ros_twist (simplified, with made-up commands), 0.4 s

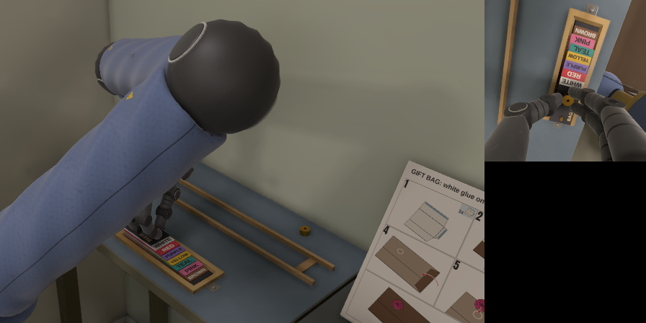R 496 -44 54, 0 -1 -100, -89 -46 0, 10, tips 0 -15 177, 15 14 178, -15 20 178. Base. Camera 90 -1007 775, 46 74 -48, 86 -51 4

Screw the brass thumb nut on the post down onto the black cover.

twist: {linear: {x: -0.004, y: -0.005, z: 0.000}, angular: {x: 0.01, y: -0.01, z: -1.82}}
gripper: {position: 0.000}
thumb: {thumb_x: 0.000, thumb_y: 0.000, thumb_z: 0.000}
index: {index_x: 0.000, index_y: 0.000, index_z: 0.000}
middle: {middle_x: 0.000, middle_y: 0.000, middle_z: 0.000}
cmd_vel: {linear: {x: 0.000, y: 0.000}, angular: {z: 0.000}}
